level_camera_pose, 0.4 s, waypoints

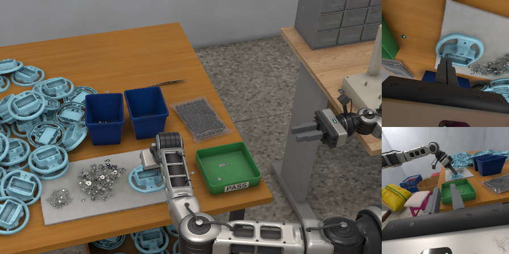R 334 1170 1296, -96 0 -29, -29 0 96, 23. L -49 1252 1236, -14 87 48, -96 0 -29, 1. Camera 1304, 2 66 75, 100 -3 0
R583793574404500471471500596023 L488813559486587548404500471001

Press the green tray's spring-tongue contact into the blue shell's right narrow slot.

L488816559486587548404500471000
